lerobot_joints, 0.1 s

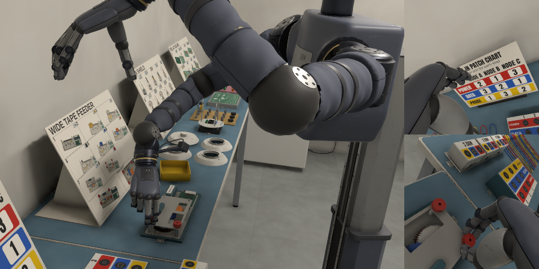R joints 51 31 -83 88 83 -47 -47, 452 -29 50, 1 -1 -100, -4 100 -1, 13, tips 15 33 124, 24 60 125, 6 61 125, -10 42 56, -21 41 52. L joints 92 51 -58 103 70 -98 44, 560 254 503, 0 0 -100, -100 0 0, 96, tips 15 12 123, 21 -106 124, 4 -106 125, -13 -107 122, -28 -104 102. Torso joints 861. Base. Camera 476 1068 699, -12 -93 -35, -99 10 7
{"right_j1.pos": 51.5, "right_j2.pos": 31.0, "right_j3.pos": -82.8, "right_j4.pos": 87.9, "right_j5.pos": 83.3, "right_j6.pos": -47.4, "right_j7.pos": -46.7, "right_grip.pos": 14, "right_thumb_x.pos": 15.1, "right_thumb_y.pos": 32.8, "right_thumb_z.pos": 123.7, "right_index_x.pos": 23.8, "right_index_y.pos": 60.3, "right_index_z.pos": 125.4, "right_middle_x.pos": 5.7, "right_middle_y.pos": 61.4, "right_middle_z.pos": 124.8, "right_ring_x.pos": -10.3, "right_ring_y.pos": 41.7, "right_ring_z.pos": 56.5, "right_little_x.pos": -21.5, "right_little_y.pos": 40.8, "right_little_z.pos": 51.6, "left_j1.pos": 91.7, "left_j2.pos": 50.9, "left_j3.pos": -57.7, "left_j4.pos": 102.9, "left_j5.pos": 69.8, "left_j6.pos": -98.0, "left_j7.pos": 44.4, "left_grip.pos": 100, "left_thumb_x.pos": 15.1, "left_thumb_y.pos": 12.0, "left_thumb_z.pos": 123.1, "left_index_x.pos": 21.1, "left_index_y.pos": -105.7, "left_index_z.pos": 124.2, "left_middle_x.pos": 4.0, "left_middle_y.pos": -106.2, "left_middle_z.pos": 125.3, "left_ring_x.pos": -12.5, "left_ring_y.pos": -106.9, "left_ring_z.pos": 121.5, "left_little_x.pos": -28.1, "left_little_y.pos": -104.4, "left_little_z.pos": 102.2, "t1.pos": 861.5, "forward.pos": 0.0, "left.pos": 0.0, "turn_left.pos": 0.0}

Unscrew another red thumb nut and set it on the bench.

{"right_j1.pos": 54.3, "right_j2.pos": 24.5, "right_j3.pos": -82.2, "right_j4.pos": 76.3, "right_j5.pos": 97.0, "right_j6.pos": -62.4, "right_j7.pos": -77.2, "right_grip.pos": 1, "right_thumb_x.pos": 15.0, "right_thumb_y.pos": 46.3, "right_thumb_z.pos": 119.1, "right_index_x.pos": 21.7, "right_index_y.pos": 52.2, "right_index_z.pos": 122.4, "right_middle_x.pos": 5.6, "right_middle_y.pos": 53.6, "right_middle_z.pos": 121.5, "right_ring_x.pos": -10.0, "right_ring_y.pos": 43.0, "right_ring_z.pos": 55.7, "right_little_x.pos": -21.2, "right_little_y.pos": 41.3, "right_little_z.pos": 51.2, "left_j1.pos": 91.7, "left_j2.pos": 51.0, "left_j3.pos": -57.7, "left_j4.pos": 102.9, "left_j5.pos": 69.8, "left_j6.pos": -97.9, "left_j7.pos": 44.3, "left_grip.pos": 100, "left_thumb_x.pos": 15.1, "left_thumb_y.pos": 12.0, "left_thumb_z.pos": 123.1, "left_index_x.pos": 21.1, "left_index_y.pos": -105.7, "left_index_z.pos": 124.2, "left_middle_x.pos": 4.0, "left_middle_y.pos": -106.2, "left_middle_z.pos": 125.3, "left_ring_x.pos": -12.5, "left_ring_y.pos": -106.9, "left_ring_z.pos": 121.5, "left_little_x.pos": -28.1, "left_little_y.pos": -104.4, "left_little_z.pos": 102.2, "t1.pos": 861.5, "forward.pos": 0.1, "left.pos": 0.0, "turn_left.pos": 0.0}
